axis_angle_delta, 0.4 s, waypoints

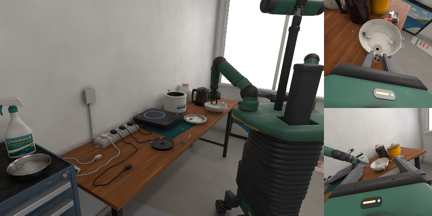R 490 -135 255, 80 60 -8, 58 -80 -16, 110. L 667 197 130, 58 -27 -76, -42 -91 0, 32. Base. Camera -1209 893 748, 94 -10 -33, -10 -99 2

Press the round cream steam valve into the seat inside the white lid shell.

right position: 0.0 0.0 0.0
left position: 4.1 -1.9 -1.7; rotation: -0.32 0.33 0.89 0.4; gripper: 0.0
base: 0.0 0.0 0.0
